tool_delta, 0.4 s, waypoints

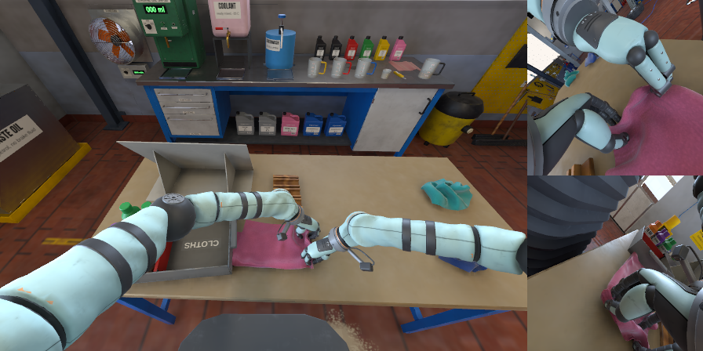R 152 630 236, 0 100 0, -100 0 -3, 0, tips 16 37 102, 18 51 105, 5 48 105. L 144 642 323, 0 100 0, -100 0 -2, 19, tips 13 -25 103, 17 -56 104, 3 -57 105. Base. Head 0 45. Camera 1504, 0 72 69, 100 0 0

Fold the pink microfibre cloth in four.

R500500500t502528483i498476488m500489494 L500500501500500500525t499515501i500488501m500489500 B500500500
